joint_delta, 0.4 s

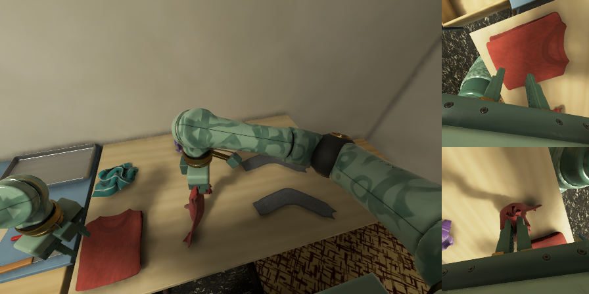R joints 66 19 -72 100 112 -128 45, 416 -48 1007, -1 0 -100, -97 24 0, 7. L joints 74 62 -94 117 99 -90 -37, 373 284 951, -1 0 -100, 86 -52 -1, 36. Torso joints 419. Base. Head -15 45. Camera 119 -21 1459, 68 -18 -71, -26 -97 0

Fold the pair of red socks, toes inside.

R601460472498605487576501 L501501500501501500500500 B500500500
